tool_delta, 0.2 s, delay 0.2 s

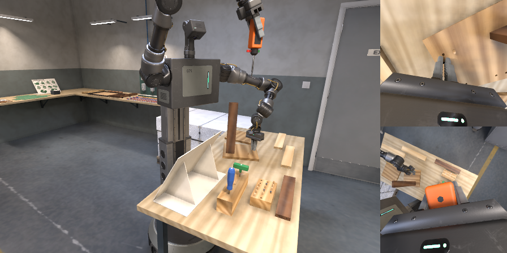R 260 -97 876, 43 90 6, 15 0 -99, 42. L 437 570 1316, 0 100 0, -67 0 74, 6. Base. Camera 636, 0 30 95, 100 -1 0

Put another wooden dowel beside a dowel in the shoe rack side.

R500499499500500500490 L500500506500500500494 B500500500
